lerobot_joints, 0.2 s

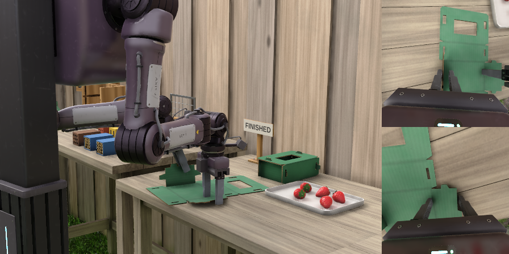R joints -13 4 -14 104 10 -91 29, 374 -163 15, 0 -1 -100, -41 -91 1, 65. L joints -9 -8 -20 100 1 -74 -9, 442 5 56, 27 -27 -92, -44 -89 13, 16. Torso joints 815. Base. Camera -759 -1068 480, 74 65 -18, 66 -75 0
{"right_j1.pos": -12.9, "right_j2.pos": 3.9, "right_j3.pos": -14.2, "right_j4.pos": 104.2, "right_j5.pos": 9.8, "right_j6.pos": -90.9, "right_j7.pos": 29.0, "right_grip.pos": 59, "left_j1.pos": -9.0, "left_j2.pos": -8.2, "left_j3.pos": -20.0, "left_j4.pos": 100.5, "left_j5.pos": 1.0, "left_j6.pos": -74.5, "left_j7.pos": -9.4, "left_grip.pos": 15, "t1.pos": 815.2, "forward.pos": 0.0, "left.pos": 0.0, "turn_left.pos": 0.0}

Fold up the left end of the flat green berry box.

{"right_j1.pos": -12.6, "right_j2.pos": 4.2, "right_j3.pos": -14.6, "right_j4.pos": 103.7, "right_j5.pos": 10.0, "right_j6.pos": -90.9, "right_j7.pos": 29.4, "right_grip.pos": 60, "left_j1.pos": -8.9, "left_j2.pos": -8.3, "left_j3.pos": -20.0, "left_j4.pos": 100.4, "left_j5.pos": 1.0, "left_j6.pos": -74.6, "left_j7.pos": -9.4, "left_grip.pos": 13, "t1.pos": 814.9, "forward.pos": -0.2, "left.pos": -0.1, "turn_left.pos": 0.0}
